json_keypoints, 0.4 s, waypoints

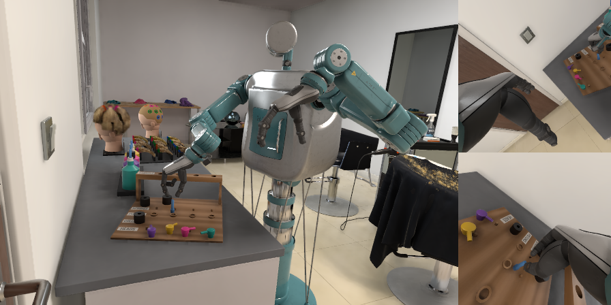R 543 -8 81, 5 -3 -100, 86 -50 6, 9, tips 15 30 124, 15 64 125, 7 44 74. L 438 381 339, 0 0 -100, -97 26 0, 96, tips 15 12 123, 21 -106 124, 4 -106 125. Base. Camera 976 883 476, -58 -78 -24, -81 59 6
{"right": {"points": [537.1, -4.1, 201.1, 530.7, -0.5, 80.5, 555.7, -15.1, 82.2], "thumb": [15.0, 30.0, 124.4], "index": [15.1, 64.0, 125.2], "middle": [6.7, 43.9, 74.2]}, "left": {"points": [438.1, 380.5, 458.6, 382.0, 395.6, 338.6, 494.1, 365.6, 338.5], "thumb": [15.2, 12.0, 123.1], "index": [21.2, -105.6, 124.2], "middle": [4.1, -106.2, 125.3]}, "base": [0.0, 0.0, 0.000]}

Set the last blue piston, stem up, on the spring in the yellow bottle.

{"right": {"points": [536.4, -3.8, 182.3, 529.9, -0.3, 61.7, 554.8, -14.9, 63.4], "thumb": [14.9, 31.4, 124.4], "index": [14.9, 63.0, 125.1], "middle": [6.6, 43.7, 73.8]}, "left": {"points": [438.2, 380.5, 458.7, 382.1, 395.6, 338.7, 494.2, 365.6, 338.6]}}
